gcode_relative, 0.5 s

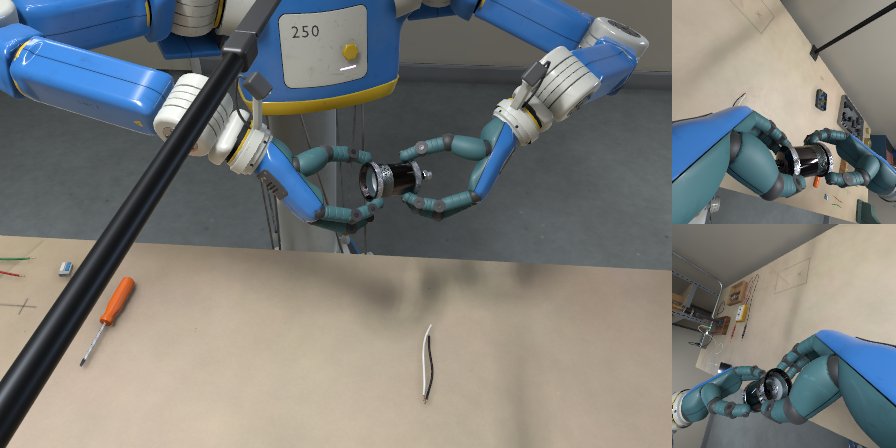R 533 -52 268, -15 97 -21, 77 -1 -64, 43, tips 15 17 124, 21 74 125, 4 75 125. L 528 10 257, -29 -95 -12, -67 11 73, 38, tips 15 -19 124, 21 -71 125, 4 -73 125. Base. Camera 1058 -235 742, -69 19 -70, 27 96 0

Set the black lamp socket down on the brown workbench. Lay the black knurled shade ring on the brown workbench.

T1 G91 G1 X-0.7 Y1.3 Z0.3 A3.5 B-43.9 C8.3 S28.4
T1 M100 (thumb) -1.1 -10.9 3.6
T1 M100 (index) 0.0 7.5 2.9
T1 M100 (middle) 0.1 2.3 0.8
T2 G91 G1 X0.3 Y-0.1 Z-1.5 A-4.1 B20.7 C-5.4 S23.5
